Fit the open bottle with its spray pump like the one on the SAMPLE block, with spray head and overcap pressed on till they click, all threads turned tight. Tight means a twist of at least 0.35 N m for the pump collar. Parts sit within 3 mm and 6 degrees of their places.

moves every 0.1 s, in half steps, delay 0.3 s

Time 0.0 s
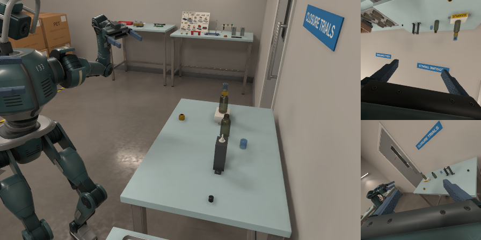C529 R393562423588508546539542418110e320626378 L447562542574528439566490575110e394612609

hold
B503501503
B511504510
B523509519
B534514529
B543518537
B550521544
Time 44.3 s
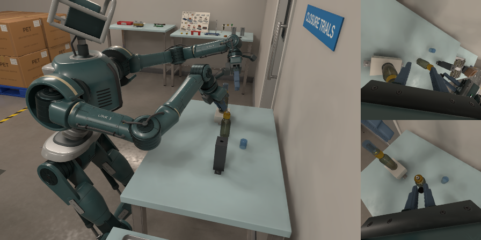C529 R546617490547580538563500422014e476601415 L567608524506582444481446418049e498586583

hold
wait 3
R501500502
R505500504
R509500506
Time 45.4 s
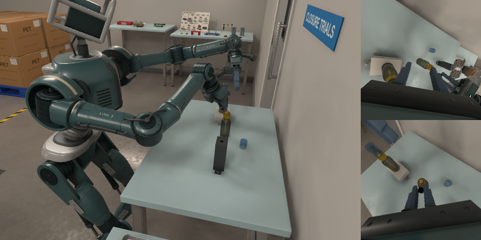C529 R547617492547580538563500422014e477600417 L567608524506582444481446418049e498586583

R509500509
R509500506
R509500506
R508500507
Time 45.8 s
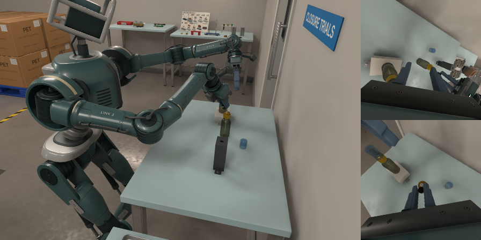C529 R550617494547579538563500422014e478599420 L567608524506582444481446418049e498586583

R508500507
R509500506
R509502506
R506504505
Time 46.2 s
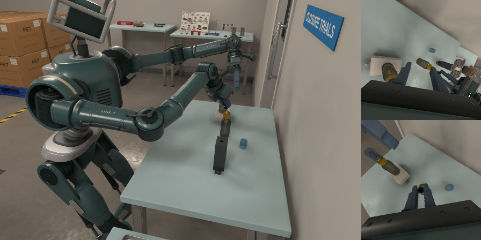C529 R551617495547580538563500422014e478598422 L567608524506582444481446418049e498586583

R505508504
R501510502
R500512500
R500512500
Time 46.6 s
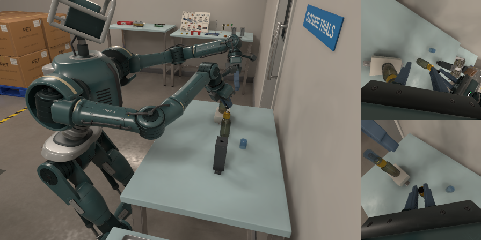C529 R553618496547579538563500422014e478598424 L567608524506582444481446418049e498586583

R502514499
R502518499
R502522499
R502524499
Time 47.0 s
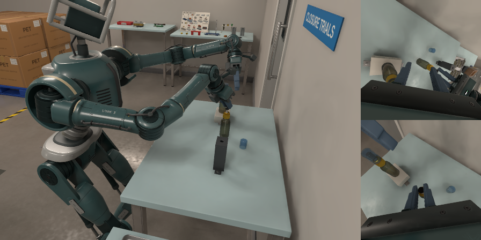C529 R553619496548579539563500422014e478599424 L567608524506582444481446418049e498586583

R502528499
R502532499
R502530499
R502534499
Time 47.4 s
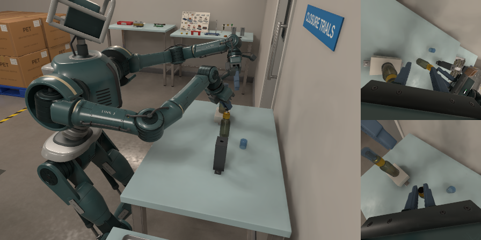C529 R553621496548578539563500423014e478600423 L567608524506582444481446418049e498586583

R502540499
R503504500498500501500
R503504500498500504500
hold
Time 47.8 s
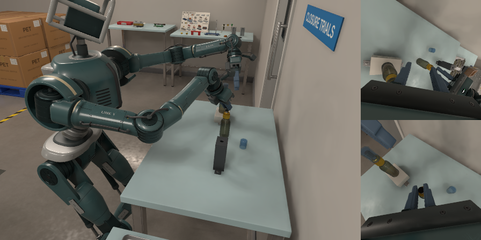C529 R553621496550577540563499423014e478601422 L567608524506582444481446418049e498586583

hold
hold
hold
R500500500500500500500
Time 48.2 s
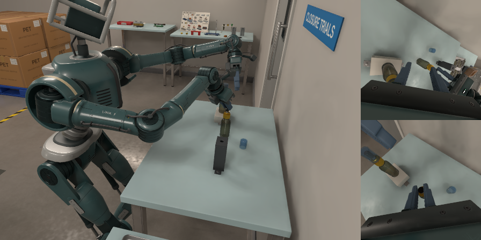C529 R553621496548578539563500423014e478600423 L567608524506582444481446418049e498586583

hold
hold
hold
R500500500500500500520
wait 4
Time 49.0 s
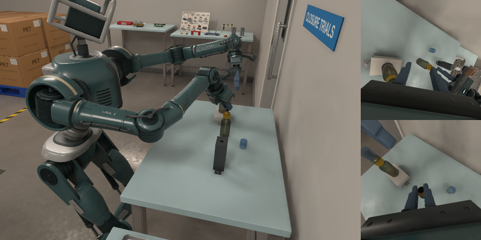C529 R553621496548578539563500423019e478600423 L567608524506582444481446418049e498586583

R492486493498500504500
R482464486
R477450479
R478452474500500500517
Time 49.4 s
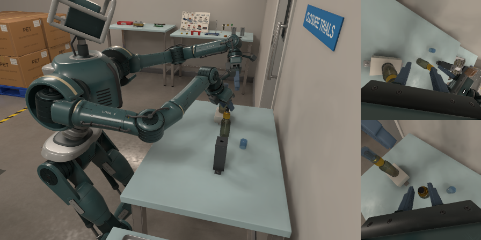C529 R553621496548578539563500423034e478600423 L567608524506582444481446418049e498586583

R492470469500502500500
R511494465500506500500
R527512458500508500500
R538520450500510500500
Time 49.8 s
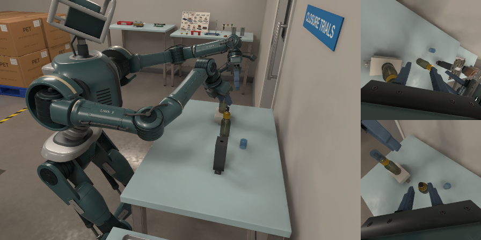C529 R549612492547579538563500422037e478596418 L567608524506582444481446418049e498586583

R536526454500510500500
R528530467500508500500
R523548474500506500500
R521572475500506500500
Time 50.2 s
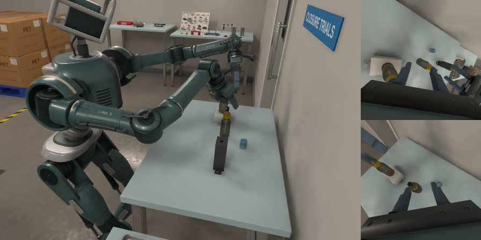C529 R555613482550579535558500418051e477597414 L567608524506582444481446418049e498586583

R521588475500506500500
R521590475502504499500
R518574477502504499500
R513550483500504500500
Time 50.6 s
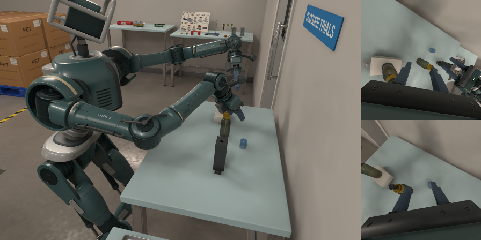C529 R559624476551579533554500416051e476601413 L567608524506582444481446418049e498586583

R507528492
R503514498
hold
hold
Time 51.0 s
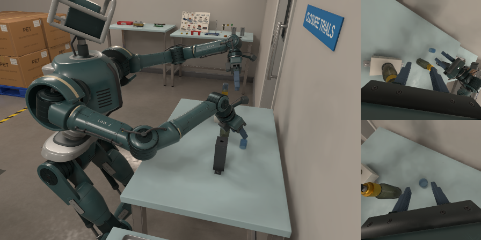C529 R563640471552579532551500414051e473609412 L567608524506582444481446418049e498586583

hold
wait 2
R507516502502500499500
R516530505502502496500
R519536506
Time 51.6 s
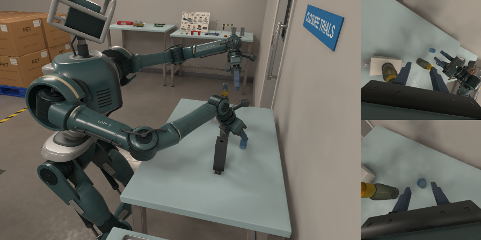C529 R563641471552579532551500414051e473609412 L567608524506582444481446418049e498586583

R518532507
R516526508
R513520508
R508510507
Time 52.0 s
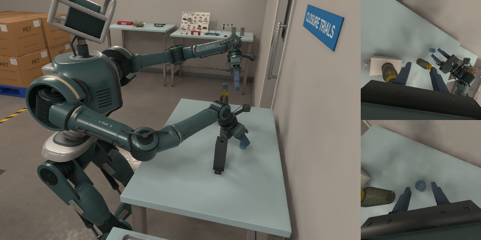C529 R566647472554578532551500414051e474611414 L567608524506582444481446418049e498586583

R501504502
hold
hold
R500500500500500500492
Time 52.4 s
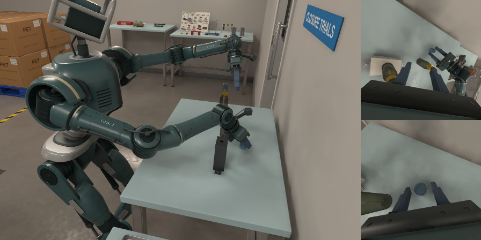C529 R568651474554578532551500414051e474612418 L567608524506582444481446418049e498586583

hold
R500500500500500500492
R500500500500500500492
R500500500500500500492
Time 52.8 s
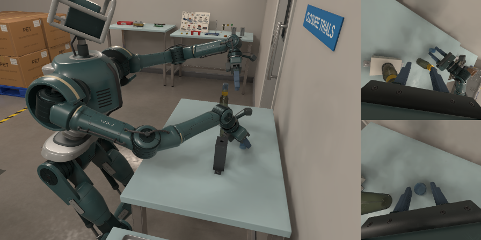C529 R568651474554578532551500414044e474612418 L567608524506582444481446418049e498586583

R500500500500500500492
R500500500500500500492
R500500500500500500492
R500496500
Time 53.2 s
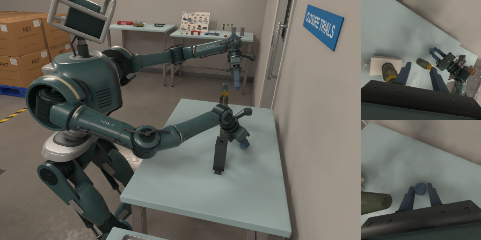C529 R568651474554578532551500414029e474612418 L567608524506582444481446418049e498586583

R500474500500500500492
R498448501
R494426505500498500500
R485412511500496500500
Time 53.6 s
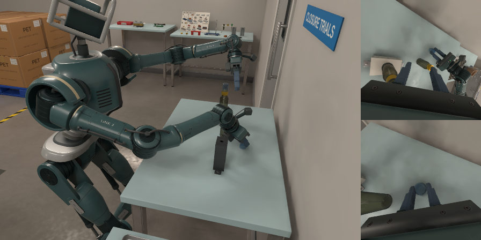C529 R568649474554578532551500414028e475611418 L567609524506582444481446418049e498586583

R477406516500496500500
R471408521500494500500e505468496
R469416522500494500500
R472426523500494500500
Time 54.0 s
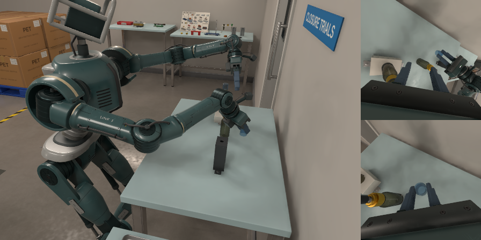C529 R566630476554578533552500415028e476603416 L567608524506582444481446418049e498586583

R472448523500494500500
R467472526500492500500
R455488533500490500500
R445498540500490500500
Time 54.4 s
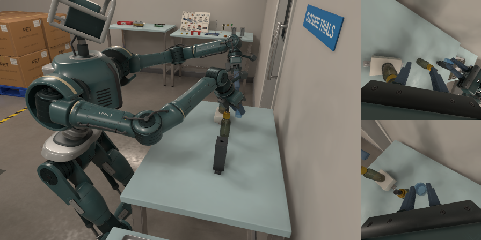C529 R559614481552578535556500417028e477597416 L567608524506582444481446418049e498586583

R453502537500490500500
R467502526500492503500
R481502514
R492500506500498500500
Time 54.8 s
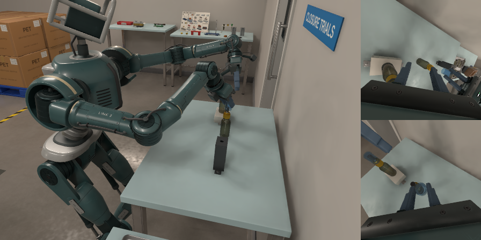C529 R550613488550577539561500421028e477598415 L567608524506582444481446418049e498586583

hold
R500500500
hold
hold
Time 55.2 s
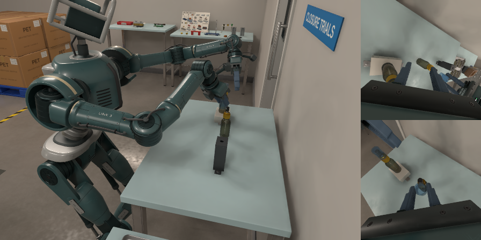C529 R546613491548578540564500423028e477598415 L567608524506582444481446418049e498586583

hold
R514500512
R525502524
R527504527
R524506522
R514514512
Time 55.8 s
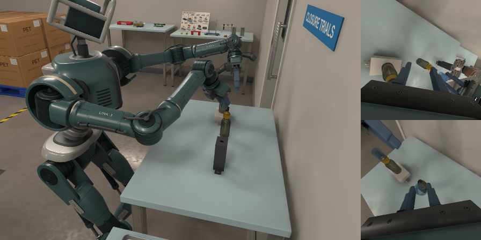C529 R548613492548578540564500423028e477598416 L567608524506582444481446418049e498586583

R505522504
R503528500
R500524500
R500516500
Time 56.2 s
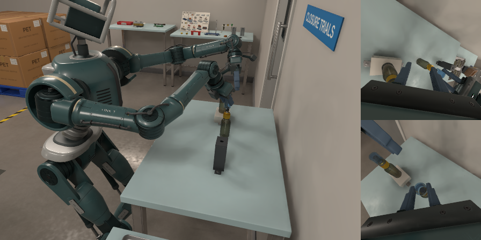C529 R552616496548578540564500423028e478597422 L567608524506582444481446418049e498586583

hold
R500500500
hold
hold
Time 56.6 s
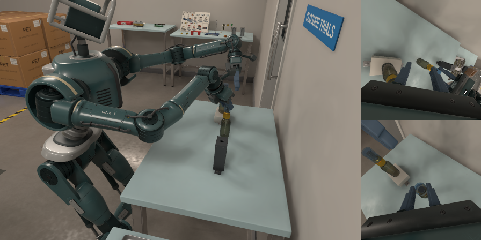C529 R553620496548578540564500423028e478600422 L567608524506582444481446418049e498586583

R500504500
R500508500
R500512500
R500512500
R500514500
R500520500
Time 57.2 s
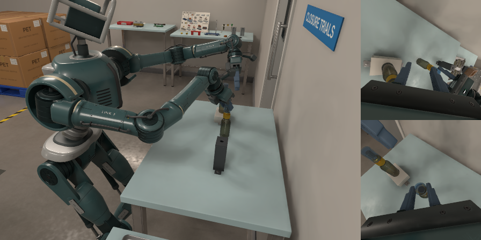C529 R553621496548578540564500423028e478601422 L567608524506582444481446418049e498586583

R500524500
R500528500
R500526500
R500532500
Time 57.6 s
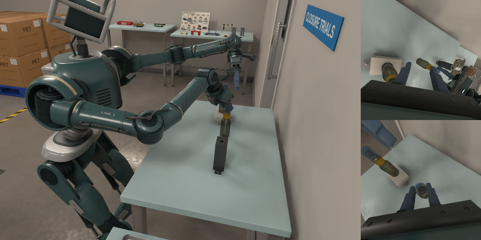C529 R552622496550577540564499423028e477602421 L567608524506582444481446418049e498586583

R500536500
R500540500
R500544500
R500548500
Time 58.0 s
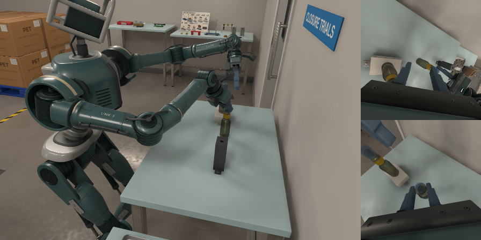C529 R552622496550576541564499423028e477602421 L567608524506582444481446418049e498586583

R500554500
R500558500
R504504499498500501500
hold
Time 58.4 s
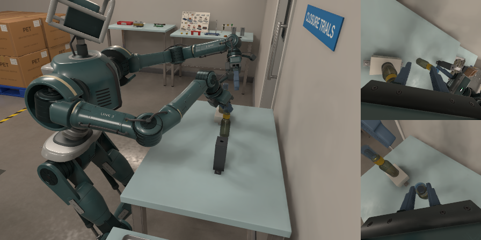C529 R552622496551575542564499423028e477603420 L567608524506582444481446418049e498586583

L503502500
R498504501
hold
hold
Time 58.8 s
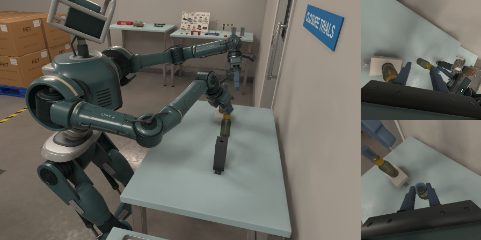C529 R553622496551575542564499423028e477602420 L567609524506582444481446418049e498586583

R498504501501500502520
hold
hold
hold
